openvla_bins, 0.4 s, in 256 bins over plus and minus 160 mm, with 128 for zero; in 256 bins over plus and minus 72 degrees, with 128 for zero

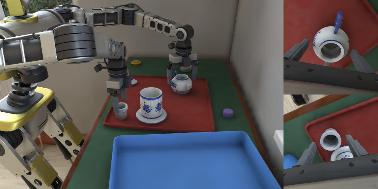R -81 34 945, 3 87 49, 25 -49 84, 77. L 179 -67 1113, 3 87 49, 96 -17 24, 108. Base. Camera 563, -3 -87 -49

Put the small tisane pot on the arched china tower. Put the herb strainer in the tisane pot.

128 132 131 128 128 128 179 128 140 135 128 128 128 249 128 128 128
